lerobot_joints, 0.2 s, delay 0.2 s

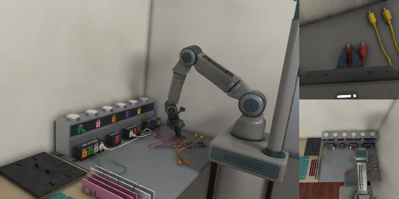R joints -5 54 -16 110 139 -26 -45, 502 -168 16, -9 -48 -87, -98 19 -1, 12. Torso joints 586. Camera -154 1229 573, 53 -82 -22, -83 -55 8
{"j1.pos": -5.3, "j2.pos": 54.4, "j3.pos": -15.8, "j4.pos": 109.8, "j5.pos": 139.3, "j6.pos": -25.6, "j7.pos": -44.7, "grip.pos": 11, "t1.pos": 585.9}

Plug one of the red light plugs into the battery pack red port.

{"j1.pos": -10.3, "j2.pos": 46.2, "j3.pos": -16.8, "j4.pos": 115.1, "j5.pos": 135.6, "j6.pos": -25.9, "j7.pos": -49.2, "grip.pos": 0, "t1.pos": 586.3}
